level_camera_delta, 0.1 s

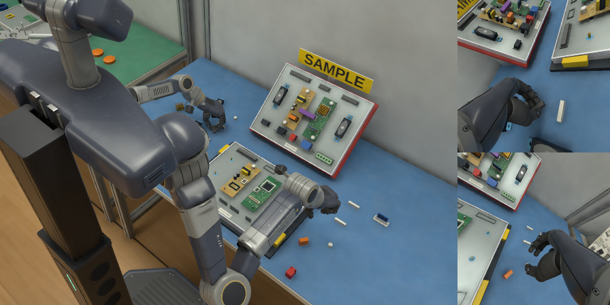R 265 1025 727, 0 100 0, 80 0 60, 25, tips 15 27 124, 24 67 125, 6 67 125, -10 40 66, -21 39 59. L -48 1160 1228, 0 100 0, -100 0 -3, 7, tips 16 -35 124, 24 -58 125, 7 -56 125, -10 -40 62, -21 -40 56. Base. Camera 1978, 1 73 68, 100 -1 0

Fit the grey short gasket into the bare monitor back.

Rt500500501l499500500 L500500500500500500493t501490497i499505498m500505498r500500496l500500498 B500500500
